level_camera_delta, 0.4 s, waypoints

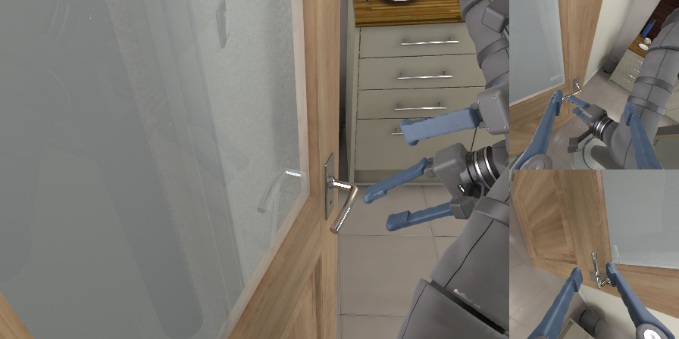R 157 607 589, -73 63 26, -57 -78 26, 50. L 225 388 538, -21 63 75, 93 -10 35, 124. Camera 1686, -6 65 76, 100 10 0

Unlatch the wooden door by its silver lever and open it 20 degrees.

done
